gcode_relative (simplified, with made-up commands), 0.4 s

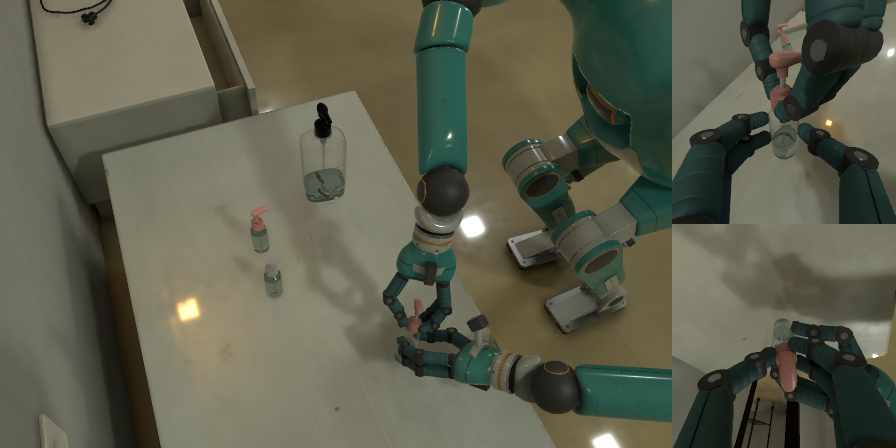R 608 209 544, 26 34 -90, -91 40 -11, 12, tips 0 -15 145, 12 12 146, -12 16 147. L 613 231 508, 56 -72 -40, -82 -41 -40, 28, tips 0 23 145, 12 -24 147, -12 -21 146. Camera 886 600 1455, -20 -55 -81, -94 35 0

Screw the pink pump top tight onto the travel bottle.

T1 G91 G1 X1.3 Y1.5 Z0.9 A-14.0 B-7.4 C34.7 S0.0
T1 M100 (thumb) 0.0 1.8 -1.2
T1 M100 (index) 0.0 -0.5 0.0
T1 M100 (middle) 0.0 -0.7 0.0
T2 G91 G1 X2.3 Y-2.0 Z-1.9 A-7.1 B-2.2 C-2.3 S28.2
T2 M100 (thumb) 0.0 2.0 0.2
T2 M100 (index) 0.0 4.1 0.1
T2 M100 (middle) 0.0 3.6 0.1
